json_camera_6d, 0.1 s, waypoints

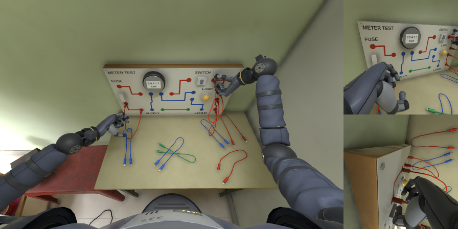R 209 -158 640, -82 -25 52, 26 63 73, 17, tips 17 25 106, 17 69 107, 6 44 74, -10 41 64, -22 40 58. L -203 58 595, 67 30 68, 0 92 -40, 16, tips 17 -25 106, 17 -69 108, 6 -43 74, -10 -40 66, -22 -39 60. Base. Head 0 52. Camera 694, 0 -62 -78
{"right": {"position": [0.209, -0.158, 0.640], "rotation": [0.512, -0.731, 0.451, 0.262, 0.633, 0.728], "gripper": 0.017, "thumb": [0.017, 0.025, 0.106], "index": [0.017, 0.069, 0.107], "middle": [0.006, 0.044, 0.074], "ring": [-0.010, 0.041, 0.064], "little": [-0.022, 0.040, 0.058]}, "left": {"position": [-0.203, 0.058, 0.595], "rotation": [0.746, -0.268, -0.610, 0.001, 0.916, -0.402], "gripper": 0.016, "thumb": [0.017, -0.025, 0.106], "index": [0.017, -0.069, 0.108], "middle": [0.006, -0.043, 0.074], "ring": [-0.010, -0.040, 0.066], "little": [-0.022, -0.039, 0.060]}, "base": [0.000, 0.000, 0.000], "head": [0.000, 0.901]}

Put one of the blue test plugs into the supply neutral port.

{"right": {"position": [0.225, -0.150, 0.627], "rotation": [0.522, -0.726, 0.448, 0.261, 0.636, 0.726], "gripper": 0.017, "thumb": [0.017, 0.025, 0.106], "index": [0.017, 0.069, 0.107], "middle": [0.006, 0.044, 0.074], "ring": [-0.010, 0.041, 0.066], "little": [-0.021, 0.040, 0.059]}, "left": {"position": [-0.202, 0.058, 0.595], "rotation": [0.748, -0.263, -0.609, -0.005, 0.916, -0.401], "gripper": 0.017, "thumb": [0.017, -0.024, 0.107], "index": [0.017, -0.069, 0.107], "middle": [0.006, -0.043, 0.073], "ring": [-0.010, -0.041, 0.066], "little": [-0.021, -0.039, 0.060]}, "base": [0.000, 0.000, 0.000], "head": [-0.001, 0.901]}
